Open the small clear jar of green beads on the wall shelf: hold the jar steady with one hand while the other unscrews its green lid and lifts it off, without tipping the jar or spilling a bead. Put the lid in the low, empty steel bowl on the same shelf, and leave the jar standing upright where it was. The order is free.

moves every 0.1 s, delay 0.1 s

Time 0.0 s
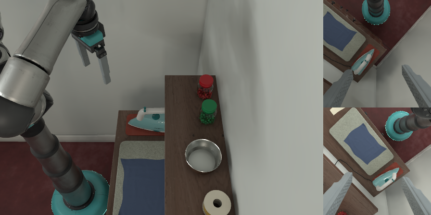C554 R455640383500600501430499571080e429604325 L424633446501600500429500571080e362593465

hold
R501500500500508500500e504502500
R503501500500519500500e506503500
R507503500500532500500e504501501
R511504501500544500500e500497503
R515505501500550499500e500495505
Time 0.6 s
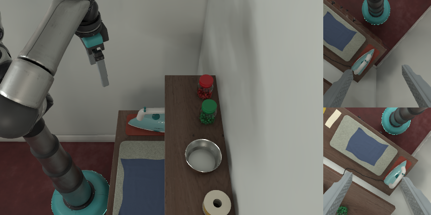C554 R458641383500600501460499592080e431605325 L424633446501600500429500571080e362593465

R519506501500551499500e503496506
R523508501500552500500e508499507
R527510502500552500500e514501508
R529510502500551499500e515501508 L505504498498496497500
R529510502500551499500e513499510 L511509495495489492500
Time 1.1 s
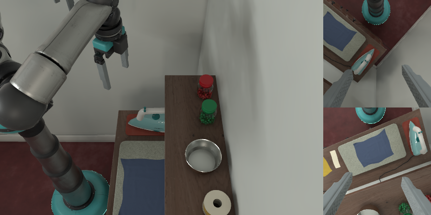C554 R470646384500600500555500584080e434604328 L424633446501600500429501570080e362593465

R528510502500552499500e512499511 L521519491490481488500
R528509503500552499500e512499512 L533529486485475484500
R528509503500551499500e512500512 L542536482481473482500
R529510502500551499500e514501512 L546539480478472483500
R529510502500551499500e516504511 L546539480476473485500
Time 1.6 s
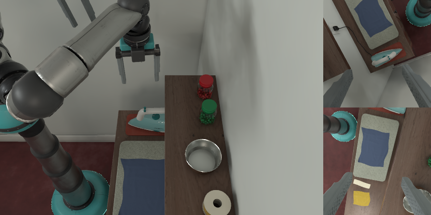C554 R486651385500600499600500501080e441604334 L441648439531593482412536532080e358595470

R528510502500552499500e515502513 L546539480474474485500
R528511502500551499500e514502513 L546539480472476486500
R528511502500551499500e515504514 L545538481470478488500
R528511503500551499500e515505514 L545537481468480489500
R528511503500552499500e516507514 L545537481466482490500
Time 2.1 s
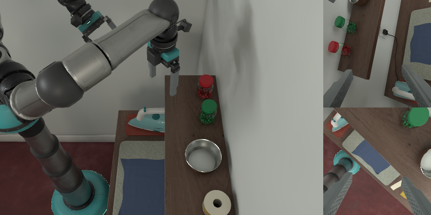C554 R501657386499600499556500417080e450605342 L466669428565566461424555467080e368600474

R527511502500550499500e514505515 L543536483466484491500
R525511502500547499500e513507515 L540533485468487492500
R524510502500544499500e512506516 L535528485469490492500e534582523
R522511502500542499500e512507515 L528522487469493493500e521589521
R521510502500540499500e512508514 L523516490470495494500e509593515
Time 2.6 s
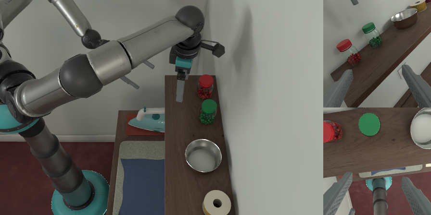C554 R516663387499600500468500405080e458609351 L487687419583527451444530423080e391632485

R522511502500543499500e512508517 L517512494473496495500
R523511502500547499500e514511518 L512507497477498495500
R523511502500551499500e514513519 L507504500485499496500
R521511502500551499500e512512520 L503503501494499499500
R518510502499551499500e510511519
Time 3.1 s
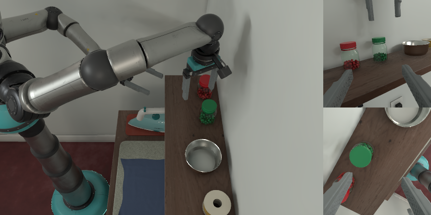C554 R528670388499600500406500465080e466615360 L494692417586500449449500414080e391674488

R515508501500551499500e510512515
R512506501500551499500e508511512
R509505501500552499500
R507504501500545500500
R504503501500534500500
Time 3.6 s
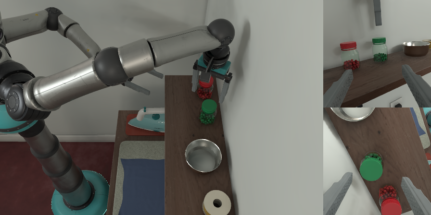C554 R535673389500600500419500558080e470620369 L494692417586500449449500414080e391675488

R502501500500521500500
hold
hold
hold
R500501500500500500484
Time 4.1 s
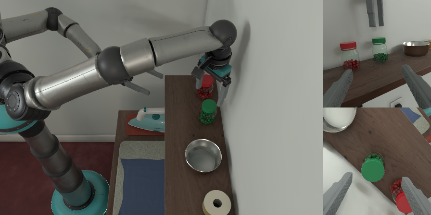C554 R536674389500600500436500577080e471622371 L494692417586500449449500414080e391675488

R501506499
R502513498
R503521498
R504526498 L500500500
R503524498
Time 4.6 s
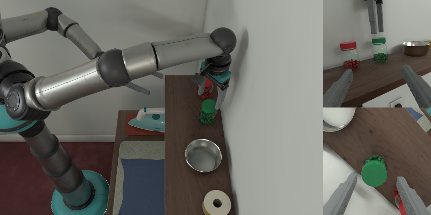C554 R537681388499600500436500577064e472623370 L494692417586500449449500414080e391675488

R502516498
R501507499
hold
hold
R500500500500500500460
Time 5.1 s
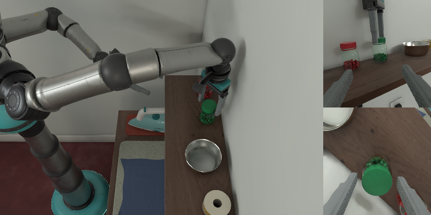C554 R537687388500600500436500577064e473625369 L494692417586500449449500414080e391675488

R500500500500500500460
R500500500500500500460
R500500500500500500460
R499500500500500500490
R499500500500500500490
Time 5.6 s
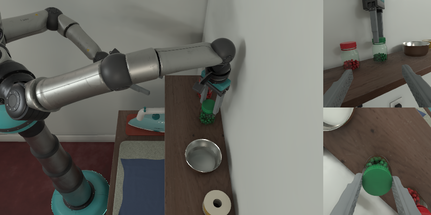C554 R538687387500600500436500577046e473625369 L494692417586500449449500414080e391675488

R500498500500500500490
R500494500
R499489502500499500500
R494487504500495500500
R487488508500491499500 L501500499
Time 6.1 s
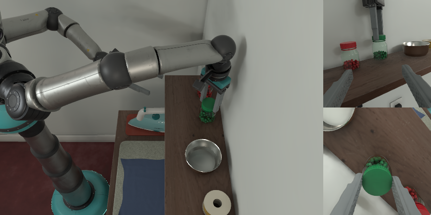C554 R537684388499600500435500576046e472624369 L494692417586500449449500414080e391675488

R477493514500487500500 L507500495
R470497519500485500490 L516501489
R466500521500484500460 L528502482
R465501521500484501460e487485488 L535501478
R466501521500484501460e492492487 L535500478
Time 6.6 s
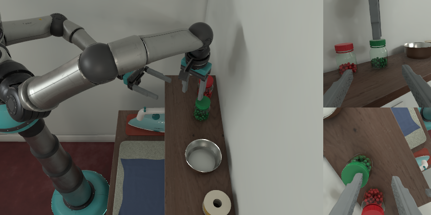C554 R522681398501600500417501556047e465613364 L503692411586500449449500414080e397677481

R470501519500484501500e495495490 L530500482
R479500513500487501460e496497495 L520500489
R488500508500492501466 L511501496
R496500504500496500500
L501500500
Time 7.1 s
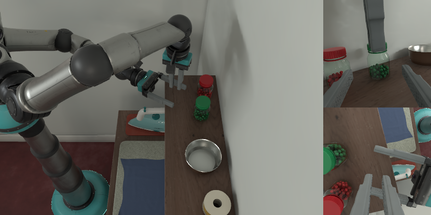C554 R510681405500600500407500536011e462610360 L515692404586500449449500414080e404684466

hold
hold
R502497499500500500540
R506494497500500500540
R512491493500500500540
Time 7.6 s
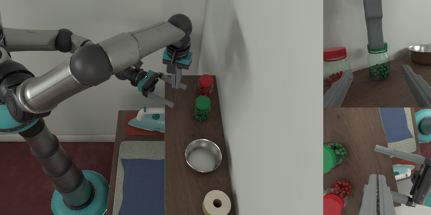C554 R511680405500600500406501535006e462610360 L515692404586500449449500414080e404684466

R517491489500500500540
R524493486500500500540
R528496484500500500536
R528498484
R525500486
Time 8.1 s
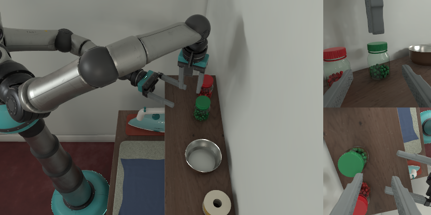C554 R523677398500600500406500535051e465613362 L515692404586500449449500414080e404684466

R520503488
R516506490500499500500
R511512494
R507517497
R503517499
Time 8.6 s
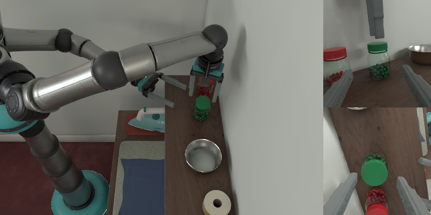C554 R532681392500600500406500535064e470620366 L515692404586500449449500414080e404684466

R500514499
R500510500
R500506500
R500503500
hold
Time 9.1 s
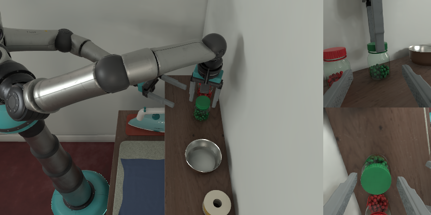C554 R533687392500600500406500534064e471622365 L515692404586500449449500414080e404684466

hold
R500500500500500500460
R500500500500500500460
R500500500500500500460
R500500500500500500460
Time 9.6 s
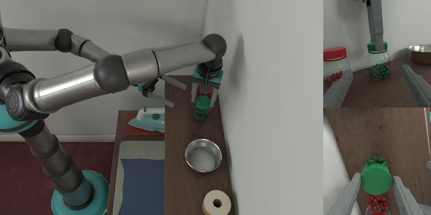C554 R533687392500600500406500535047e471622365 L515692404586500449449500414080e404684466

R500500500500500500490
R500500500500500500490
R500500500500500500490
R500496500
R499491501
R496488502
R493488504
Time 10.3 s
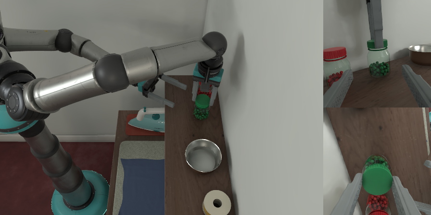C554 R532684392500600500406500534046e471622365 L515692404586500449449500414080e404684466

R485491508
R478495513
R472498516e489486489
R468499518e489487490
R469500518e490488494
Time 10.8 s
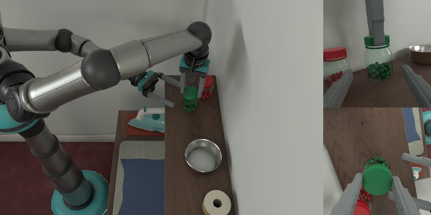C554 R521681399500600500406500534046e466615361 L515692404586500449449500414080e404684466

R473500516
R481500511
R488500506 L501501500
L501501499500500499500
R499499501
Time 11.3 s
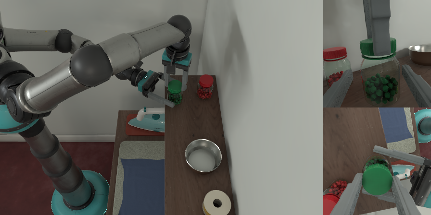C554 R510681405500600500406500534046e462610359 L515692404586500449449500414080e404684466

L500500500
hold
hold
L500500500500500500460
L500500500500500500460
L500500500500500500460
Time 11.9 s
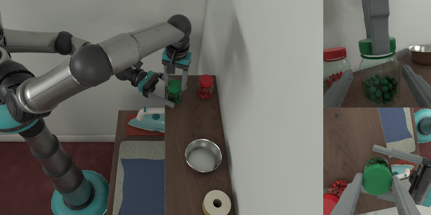C554 R510681405500600500406500534046e462610359 L515693404586500449449501414076e404686465

L500500500500500500460
L500500501500500500460
L501500502500500500490
R499500498499499501500 L501500502499500500490
R499500499499492501500 L499500500499499500490
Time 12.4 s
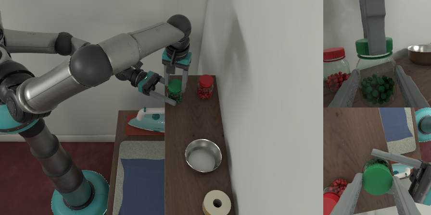C554 R511681406501600501406500534046e462610359 L515693403586500449449501414055e404687465

R499500499499482501500 L498500498
R499500499500468501500 L497500498500501501500
R499499499500457501500
R499499499500451501500
R499499500500448501500
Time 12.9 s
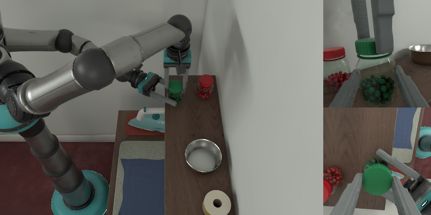C554 R511681405500600500400500493046e463612358 L515693403587500450450501413054e405684465

R499499501500448500500
R500499500501450500500e506511492
R500499500501450501500
R501499500501450501500
R501499501501449501500
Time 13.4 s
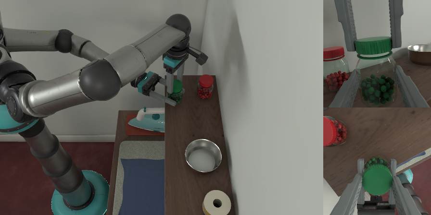C554 R510681405500600499449499414046e466617355 L515693403586500449449500414054e405684466

R500499502501449501500
R500499501501450501500
R500499501501450501500
R500499501501449501500e505510496
R500499501501449501500
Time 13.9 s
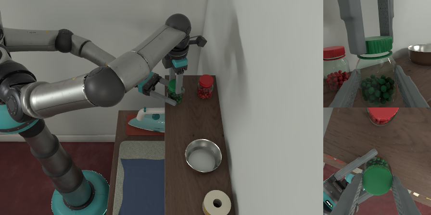C554 R510681405501600499542499409046e468621353 L515693403586501449449499414054e405684466

R499499501500450501500
R499499502500449501500
R499499502500449502500
R500499502500449502500
R500499501500449502500
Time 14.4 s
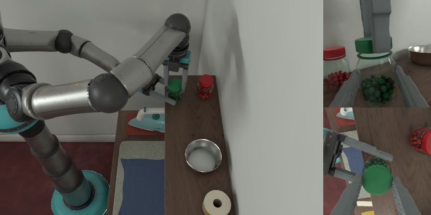C554 R510681405501600499598499483046e469624352 L515693403586500449449498414054e404685466

R499498501500450501500e503507499
R499498501500450501500
R499499502500449501500
R499499502500449501500
R499498502500450501500
